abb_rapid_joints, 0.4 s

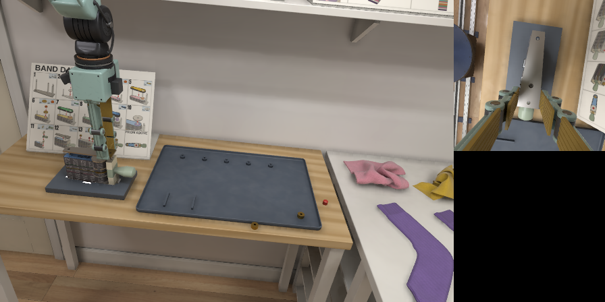R joints 3 27 114 0 39 87, 698 -37 136, 0 0 -100, 100 0 0, 41. Torso joints 23. Base. Camera -104 -395 644, 86 1 -52, 6 -100 8
MoveAbsJ [3.1,27.0,113.6,-0.4,39.4,87.3], vmax, fine, tool0;
g_MoveTo 40.9;
Set_torso [22.8];
Set_base [0.0,0.0,0.0];

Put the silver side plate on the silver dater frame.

MoveAbsJ [3.1,27.4,113.9,-0.3,38.7,87.2], vmax, fine, tool0;
g_MoveTo 31.3;
